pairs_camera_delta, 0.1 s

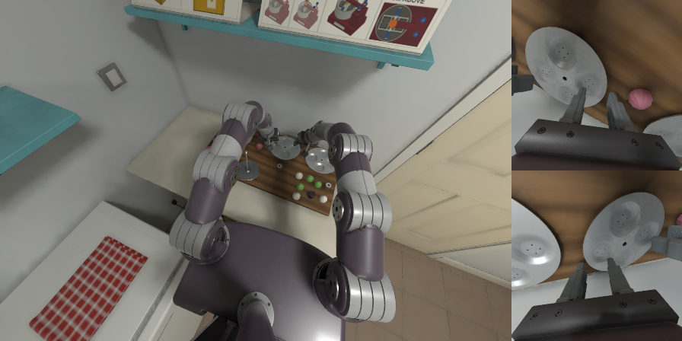R 237 -141 922, -16 11 98, -96 -23 -13, 39. L 90 -151 941, 26 27 93, -96 1 27, 40. Base. Head 18 57. Camera 765, 0 -54 -84

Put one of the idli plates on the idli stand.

R: position x=+1 y=+8 z=+15 rotation rx=+0.1 ry=+0.0 rz=+0.0 | L: position x=+1 y=+7 z=+13 rotation rx=+0.1 ry=+0.0 rz=-0.1 | base forward=+0 left=+0 turn_left=+0.0
